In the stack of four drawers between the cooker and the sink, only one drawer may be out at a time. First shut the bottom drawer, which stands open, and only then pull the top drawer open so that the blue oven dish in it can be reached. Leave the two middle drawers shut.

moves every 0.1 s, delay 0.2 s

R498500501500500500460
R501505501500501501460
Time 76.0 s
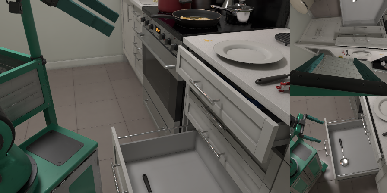C531 R477540397585553500498504600128e360481323

R505515500501503503460
R510528500502505506500
R514540500503507509500
R515549500504509510460
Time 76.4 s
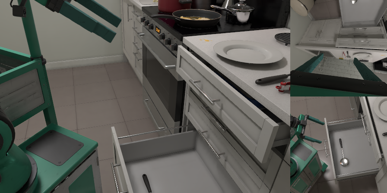C531 R479546397582557497502502600098e364478326

R514551501505509510460
R514554501505510511460
R512554503505510511460
R508555506504511510480
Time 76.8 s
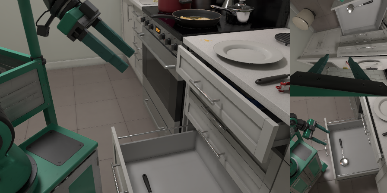C531 R486569397571570491516497599052e379471340

R505554508504511509500
R503554511504511509500
R499552513503511508500
R496551517502510506500
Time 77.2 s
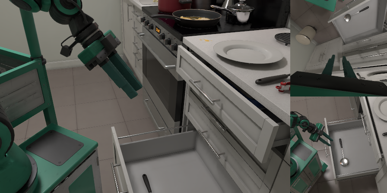C531 R490593400558580484533494594032e401468358

R493553519502510505500
R490551520502510504500e555518551
R489549521501510503500
R486549522501509502500
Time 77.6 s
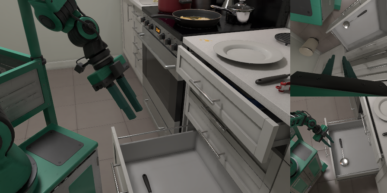C531 R487616407549584478548495587032e425472379

R485548520502508501500
R483548521503508500500
R482548520503509500500
R481547520503508500500
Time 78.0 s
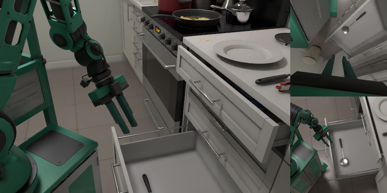C531 R481637416544586474560493580032e441485402

R481546520503508500500
R479547519504508500500
R477548519505508500500
R476547518505509500500
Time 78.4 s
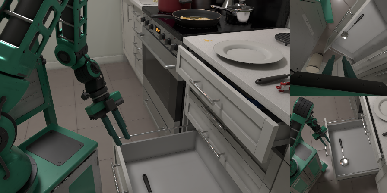C531 R473658424541587472570490571032e449503422

R476547517505509499500
R476546517506509499500
R476546516506509499500
R475547515507509500500
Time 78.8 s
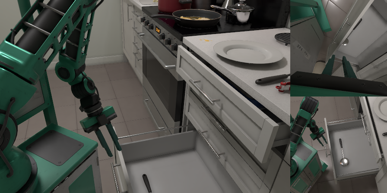C531 R463679432538588473578484560032e450522439

R474547515507509499500
R474547514507510499500
R475546513508510499500
R477545512508510499500
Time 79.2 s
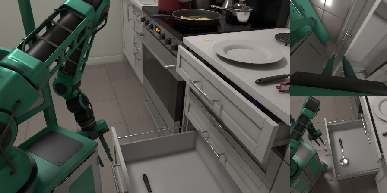C531 R452700438536590476586478546032e448543451

R479544512508509498500
R484536509507507498500
R489527506505506498500
R494516504503504499500
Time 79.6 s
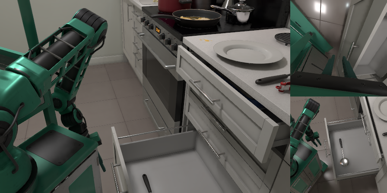C531 R444719443536592481591471531032e443562459

R497507503502501500500
R498502501
R499500500
hold
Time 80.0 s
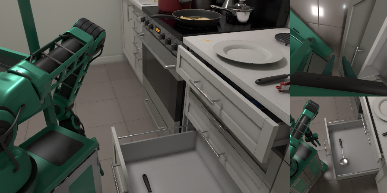C531 R442723444536592483591469527032e442566460

hold
hold
hold
R504507500
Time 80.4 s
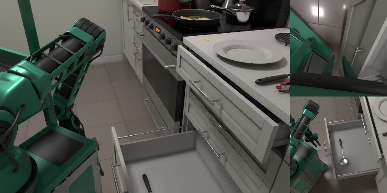C531 R442723444536592483591469527032e442566460

R509514499500501500500
R517513501
R523508505
R524503506
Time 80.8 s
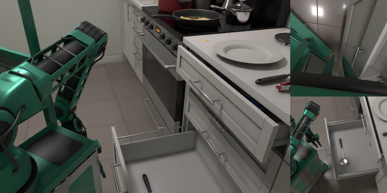C531 R446728444536592483592469526032e445570459

R522501506501500499500
R524500508502499498500
R531500510503499498500
R541500513504499497500
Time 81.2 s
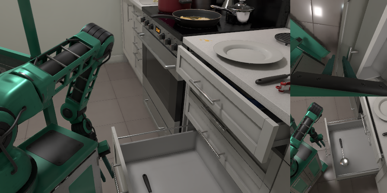C531 R456729446536592484591468526031e450570457

R547500514504499497500
R551500515504499496500
R552499516504499496500
R551499515504499496500e529502482
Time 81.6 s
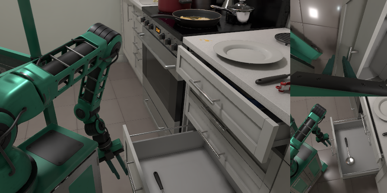C531 R475729452540591490589463526031e458568453

R551499515505499496500e529503482
R551499515505499496500
R552499515505498496500
R552499515505498496500
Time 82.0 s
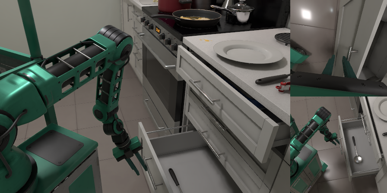C531 R497730458544590496587458525031e468569447

R551499515504499496500
R551500516504499496500
R550499515504498496500
R549499514504498496500
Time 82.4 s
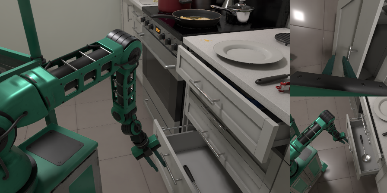C531 R520730465549587503584452524031e475571442

R547499514505498496500
R543499513504499497500
R538499512503499497500
R535499511503499497500
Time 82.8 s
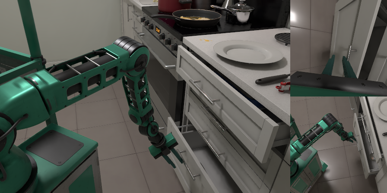C531 R540730471553585509582447523031e480575438

R531499510503498497500
R527499509503498498500
R524499507503499498500
R520499506
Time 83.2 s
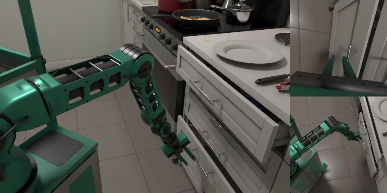C531 R555731475555582514579443523031e483580435

R516499506501499499500
R511499504501499499500
R508500502
hold
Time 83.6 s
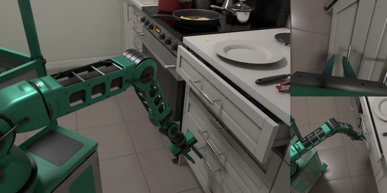C531 R562730478556581516578442523031e485583433

R504498501
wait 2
R497492499
R489483496
R480470492
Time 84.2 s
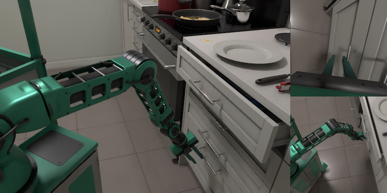C531 R562731478556581516578442522031e485583433

R474461490500500501500e503457493
R473455488499500502500e502451490
R474452488
R477450488499501502500
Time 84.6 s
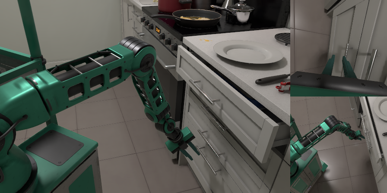C531 R554717474556581516578442522032e484564432

R479450488499501503500
R481449489499500503500
R482448490499500503500
R484449490498500503500
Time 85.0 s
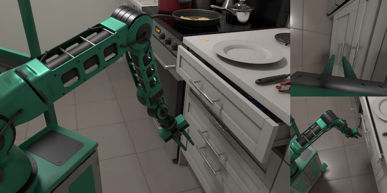C531 R545696469554583516580444522032e480540428

R485446490498500503500
R487447491499500503500
R489446492499501503500
R491446493
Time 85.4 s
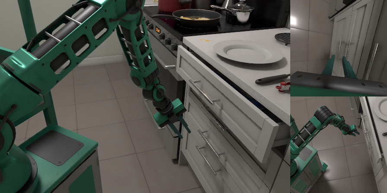C531 R539673464550585515582448524032e472519419

R492445494499500502500
R495446495499500503500
R499447496499500503500
R504446498499500502500
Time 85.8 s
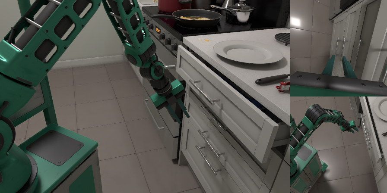C531 R535650461548587514584450524032e463501408

R508446501499500502500
R516453504499500502500
R522460505
R523475506
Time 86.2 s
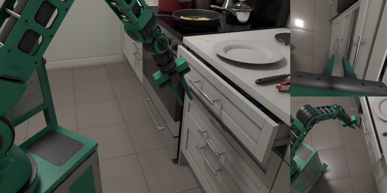C531 R538627461545589513585454524032e456491399

R520488506
R513497504
R505498503500500500500
hold
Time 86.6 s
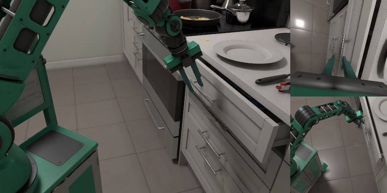C531 R547618463544589512586454524032e457492399

hold
hold
hold
hold
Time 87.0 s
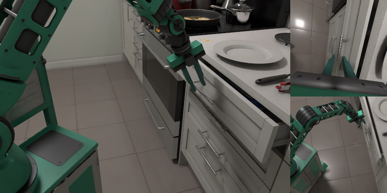C531 R548618463544589512586455524032e457492399

R498499501
hold
hold
hold
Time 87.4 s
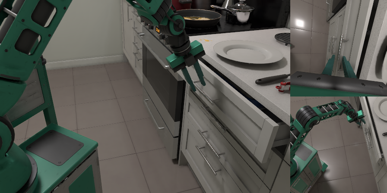C531 R547618463544589512586455524032e457492399

R503506502
R506513503
R508517503
R507516504
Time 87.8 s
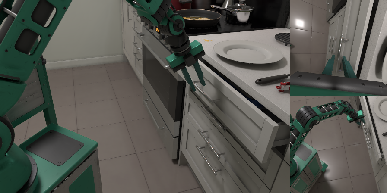C531 R549620464544589512586455524032e459494400

R506516503
R505512503500500500468
R504507502
hold
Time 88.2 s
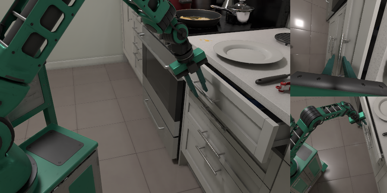C531 R552627465544589512586455524032e463498403

hold
R499500500
hold
R498500500
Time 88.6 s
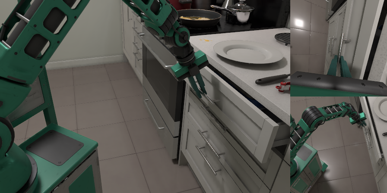C531 R553628465544589512586455524011e464499403

R492500499
R485500496
R475500494
R467500492500500501500
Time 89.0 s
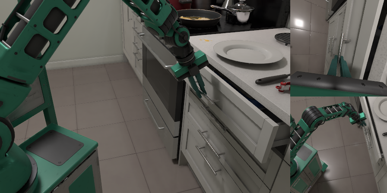C531 R551628465544589512586455524012e463498403

R458500489499500502500
R451500487499500503500
R448500486499500504500
R446500486498500505500
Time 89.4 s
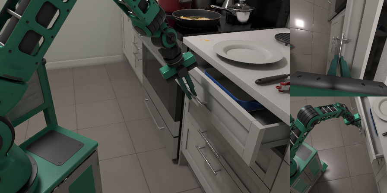C531 R537628461544589513585454524012e455491400

R446500486498500506500
R447500486498500506500
R446500486498500506500
R447500486498500506500
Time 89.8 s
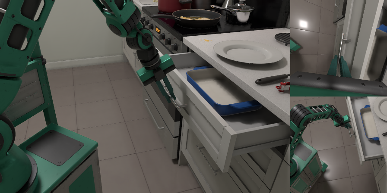C531 R516628454542590512586456525012e445484396

R448500487
R448500487499500505500
R448500487499500506500
R452500489498500506500
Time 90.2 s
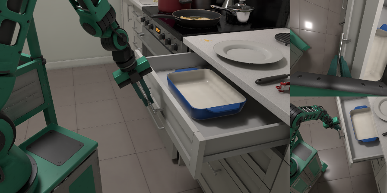C531 R494628448540591511588459525012e435479392

R459500490
R466500493499500505500
R476500495
R483500497
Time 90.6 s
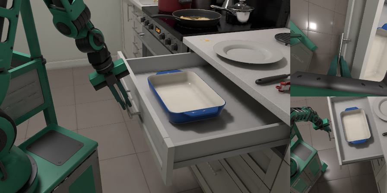C531 R475628443537593510589462525012e428476389

R490500499
hold
hold
R499499500500500500500
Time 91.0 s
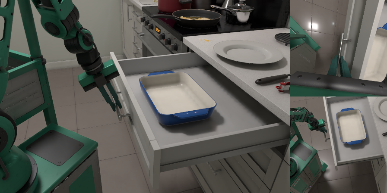C531 R469628441536593509589463525012e426475388

hold
hold
hold
R500499501500500499520
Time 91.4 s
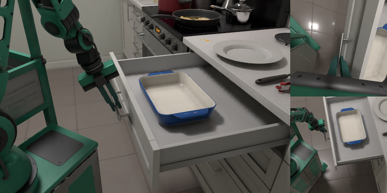C531 R469628441535593509590464526012e426475388

hold
hold
hold
R499499500500500500500
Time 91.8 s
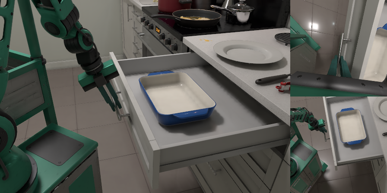C531 R469628441536593509589463526032e426475388

R496493500500500503500
R493483500
R490470499
R488459499500500500540
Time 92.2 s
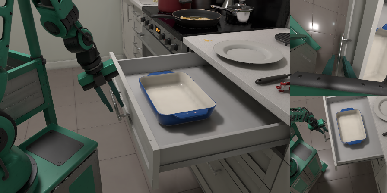C531 R469626441534594509590465525032e424474384

R489456498499500500540
R491458498499500501540
R494466499500500501540
R496478500500500500513
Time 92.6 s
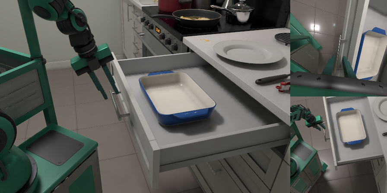C531 R464609440533594509590465526047e411469368

R497489501
R499496501
hold
hold
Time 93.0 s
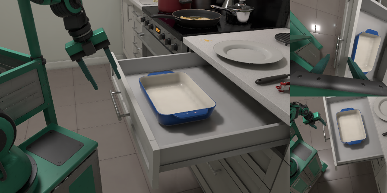C531 R463601440533594510590466526075e407468364

hold
hold
hold
hold
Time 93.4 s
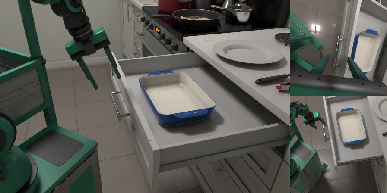C531 R463601439533594509590466526075e407468364

hold
hold
hold
hold
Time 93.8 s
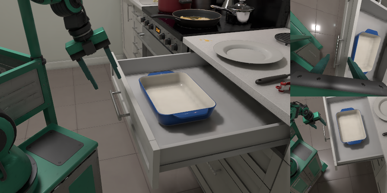C531 R463601439533594509590466526075e407468364

hold
hold
hold
hold
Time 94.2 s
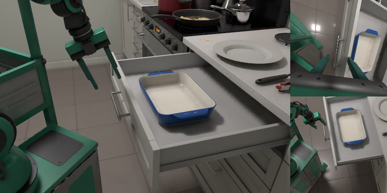C531 R463601440533594509590466526075e407468364

hold
hold
hold
hold
